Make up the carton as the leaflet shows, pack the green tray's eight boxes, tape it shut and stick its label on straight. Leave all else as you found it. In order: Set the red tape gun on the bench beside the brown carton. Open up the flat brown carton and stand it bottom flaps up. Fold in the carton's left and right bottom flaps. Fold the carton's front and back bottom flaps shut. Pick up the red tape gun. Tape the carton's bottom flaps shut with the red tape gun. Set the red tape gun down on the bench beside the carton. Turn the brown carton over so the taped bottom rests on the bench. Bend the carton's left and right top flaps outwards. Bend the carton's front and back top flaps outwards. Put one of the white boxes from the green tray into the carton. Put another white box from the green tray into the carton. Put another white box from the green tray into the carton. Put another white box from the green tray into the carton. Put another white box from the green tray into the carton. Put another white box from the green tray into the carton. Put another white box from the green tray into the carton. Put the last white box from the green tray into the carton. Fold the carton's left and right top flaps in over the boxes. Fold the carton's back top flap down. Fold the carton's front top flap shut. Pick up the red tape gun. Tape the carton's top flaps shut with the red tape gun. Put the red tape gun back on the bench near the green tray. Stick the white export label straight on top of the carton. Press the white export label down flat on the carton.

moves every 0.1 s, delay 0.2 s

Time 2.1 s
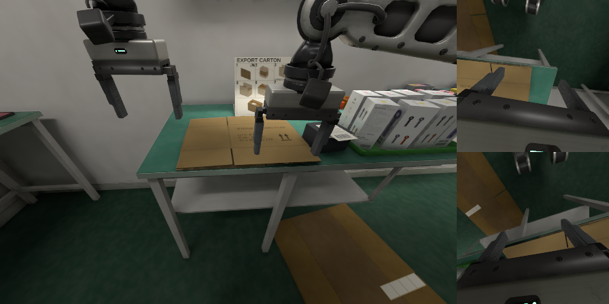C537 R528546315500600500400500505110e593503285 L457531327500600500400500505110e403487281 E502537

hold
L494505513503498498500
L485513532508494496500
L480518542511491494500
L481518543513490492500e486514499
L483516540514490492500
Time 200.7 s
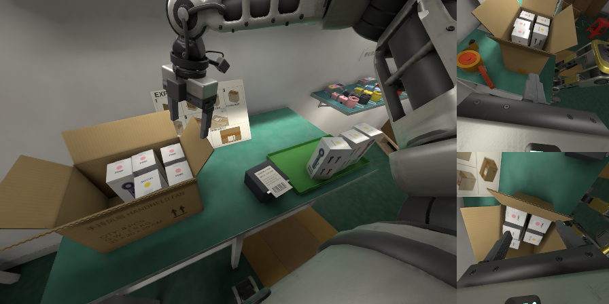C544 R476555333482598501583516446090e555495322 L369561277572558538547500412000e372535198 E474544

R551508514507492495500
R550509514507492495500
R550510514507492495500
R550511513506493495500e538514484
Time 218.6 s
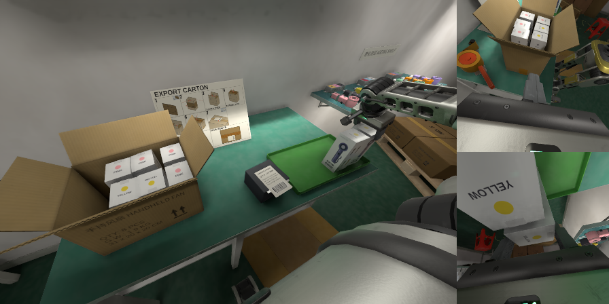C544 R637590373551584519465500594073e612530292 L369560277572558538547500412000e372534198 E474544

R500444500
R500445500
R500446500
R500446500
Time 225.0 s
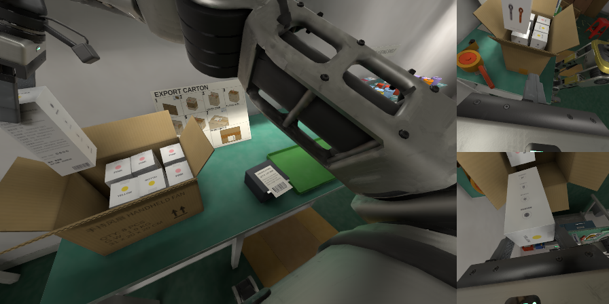C544 R402533315451584476545501411073e496501304 L369561277572558538547500412000e372534198 E474544

R499501500500500500500
hold
hold
hold
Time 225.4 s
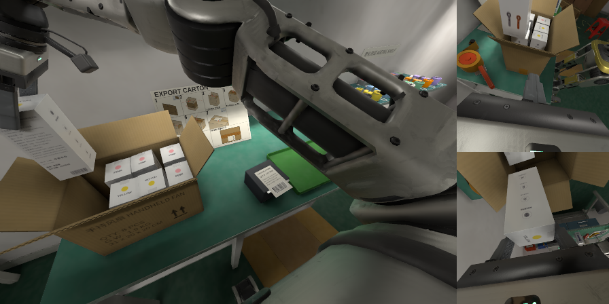C544 R400535315451584477543500410073e494503303 L369561277572558538547500412000e372534198 E474544

R500518499
R499537497
R499543498
R500541500
R500541500
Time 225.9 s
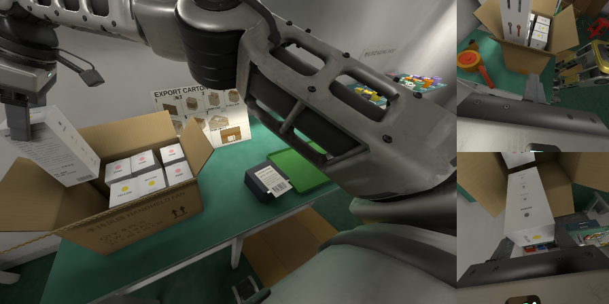C544 R400544314451584477544500410073e496506306 L369561277572558538547500412000e372534198 E474544

R501543500
R501544500
R501544500
R500541499
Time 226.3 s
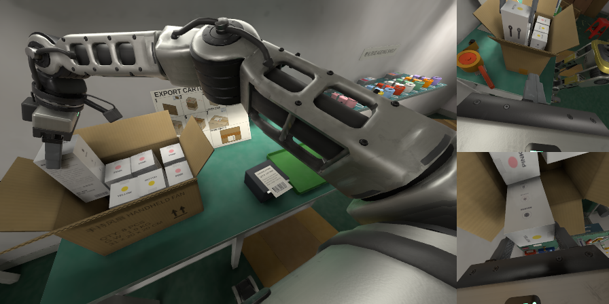C544 R400563314451584477543501410073e498514311 L369561277572558538547500412000e372534198 E474544

R500537500
R500531500
R501524500
R501515500
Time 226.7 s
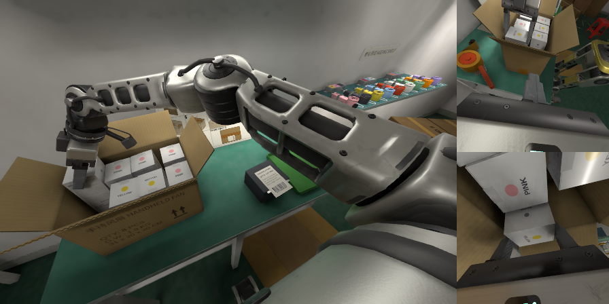C544 R400581314451584477544501410073e497524312 L369561277572558538547500412000e372534198 E474544

R499507500499500499507
R500501500
hold
hold
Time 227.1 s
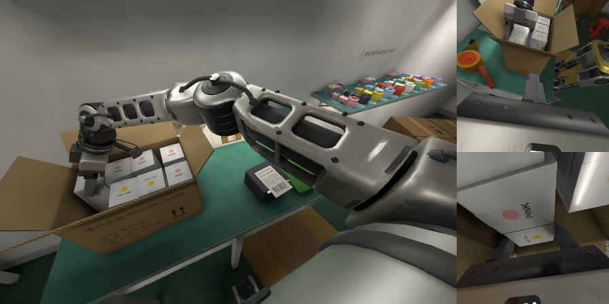C544 R400589314451584476543500410073e496528311 L369561277572558538547500412000e372534198 E474544

hold
hold
R500477500
R502454501500500501510
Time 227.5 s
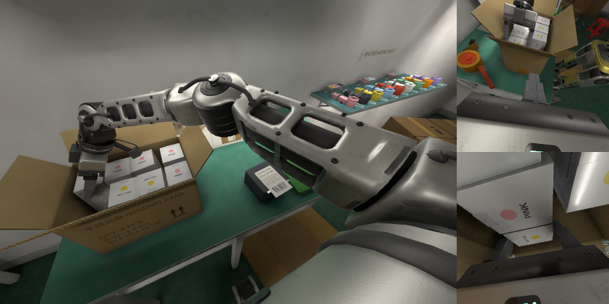C544 R400589314451584476543500410080e496528311 L369561277572558538547500412000e372534198 E474544

R510453502501497507500
R521464502501495513500
R532468502501494513500
R540469500502493511500
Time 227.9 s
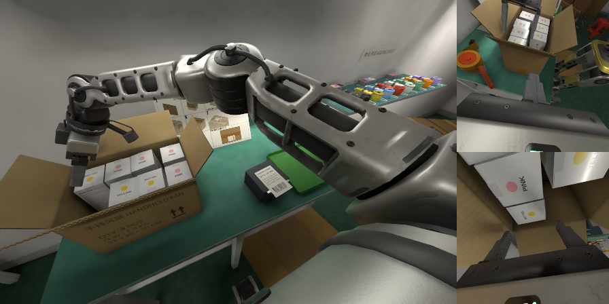C544 R403573315446581476546504411090e501519315 L369561277572558538547500412000e372534198 E474544

R544474498502493509500
R547480499502494507500
R549484500503494506500
R551487499503493505500
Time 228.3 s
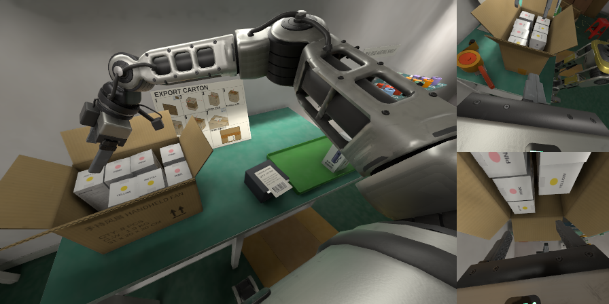C544 R421560315436572473552514416090e525512326 L369561277572558538547500412000e372534198 E474544

R552491500504493504500
R552495502504493503500
R552498504504493503500
R552500505505493502500
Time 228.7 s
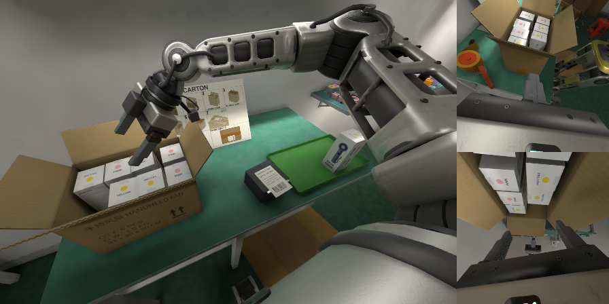C544 R444554314433568471558524422090e549510329 L369561277572558538547500412000e372534198 E474544

R553502507505493501500
R553504508505493501500e548510484
R552506510506492500500
R552507512506492499500
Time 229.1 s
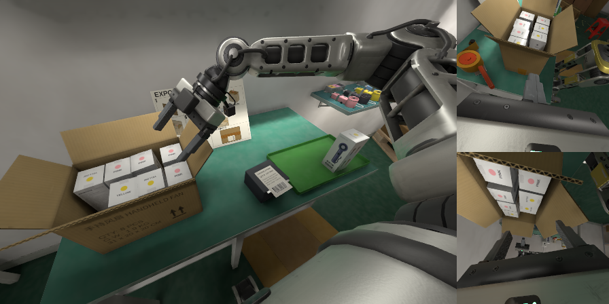C544 R467554317433568469565532431090e572515325 L369561277572558538547500412000e372534198 E474544

R552508514507492499500
R551509515507492499500
R551510517507492498500
R551510519508492498500
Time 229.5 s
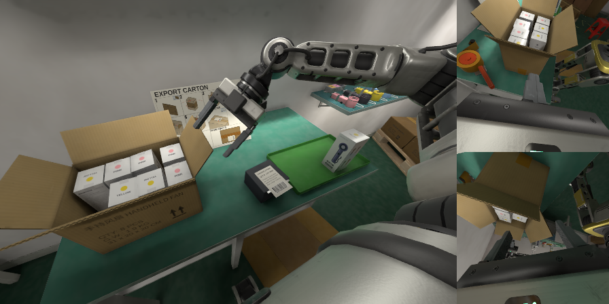C544 R490557322437571469572539442090e591520316 L369561277572558538547500412000e372534198 E474544

R550510520509492497500
R550511520509492496500
R550511521510491496500
R550511522510491496500
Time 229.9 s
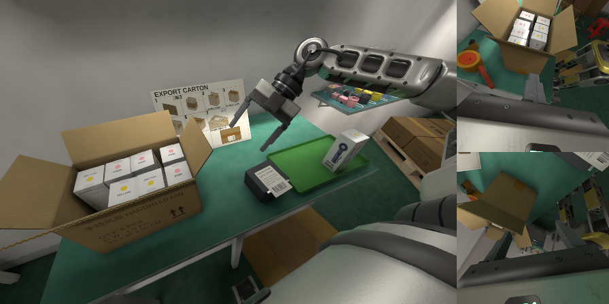C544 R512561329443577472579543457090e602524306 L369561277572558538547500412000e372534198 E474544

R549511522510492496500
R549511522511492495500
R549510522512491494500
R549510522512491494500
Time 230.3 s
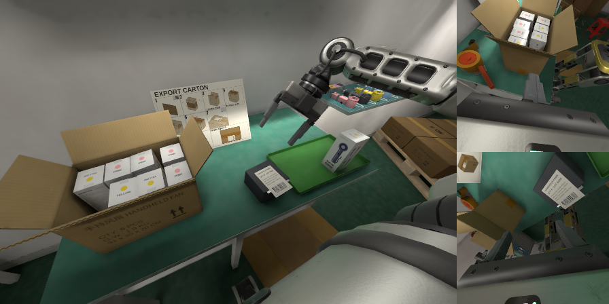C544 R534565339451584477586544474090e608527298 L369561277572558538547500412000e372534198 E474544

R550510522513491494500
R550509521513491494500
R550508520514491494500
R550507519514490493500
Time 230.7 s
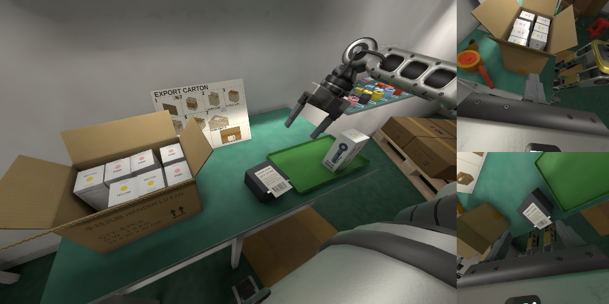C544 R557570348461591488592539495090e612528292 L369561277572558538547500412000e372534198 E474544

R550506517514490493500
R549505516514491493500e506507485 Le501500500
R549505514515491493500
R549504512515491493500
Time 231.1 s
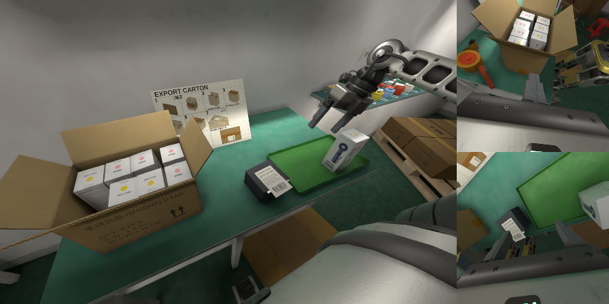C544 R579573356471596503595528516090e615529286 L369561277572558538547500412000e372534198 E474544

R549503510514491493500
R547501508514491493500
R544501506513491494500e504507483
R538501503511492494500e503509486
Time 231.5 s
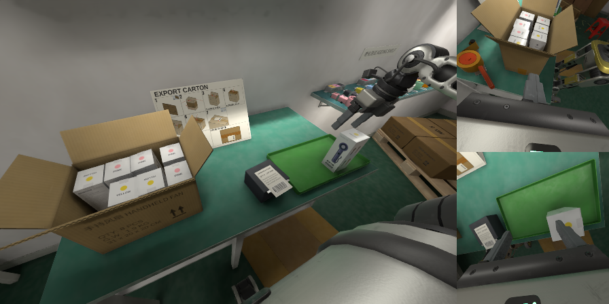C544 R601574361479596521593513534090e617531279 L369560277572558538547500412000e372534198 E474544

R525500502508495496500
R514500501505498498500
R506500501502499499500
hold
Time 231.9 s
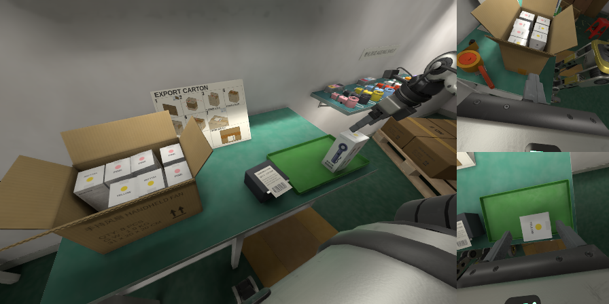C544 R615575362483593533590501544090e619534273 L369561277572558538547500412000e372534198 E474544

hold
hold
R499516503500503500500
R499531505500506500500
R499534503
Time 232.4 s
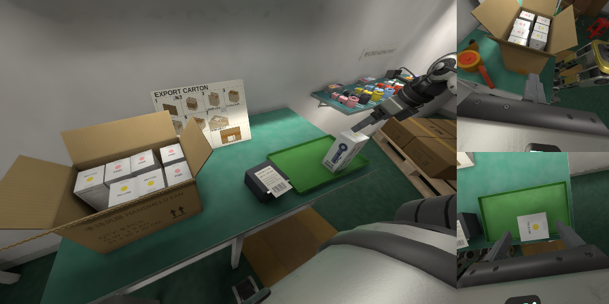C544 R616575362484593534590500544090e619535273 L369561277572558538547500412000e372534198 E474544

R499528501
R500518500
R500509500
R500504500
